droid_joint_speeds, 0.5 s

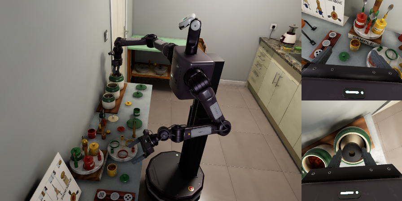R joints 92 73 -106 53 -71 7 -72, 457 -662 944, 10 -8 -99, -60 -80 0, 55. L joints -35 15 20 127 -22 -36 -150, 449 335 921, 82 4 -58, 5 -100 0, 110. Torso joints 781. Base. Camera 588 1168 1832, -21 -81 -55, -98 21 7

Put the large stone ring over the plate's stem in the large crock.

[-0.10, -0.01, 0.00, -0.01, 0.11, 0.03, 0.03, 0.59, 0.00, 0.00, 0.00, 0.00, 0.00, 0.00, 0.00, 0.00, 0.000, 0.000, 0.000, 0.000]
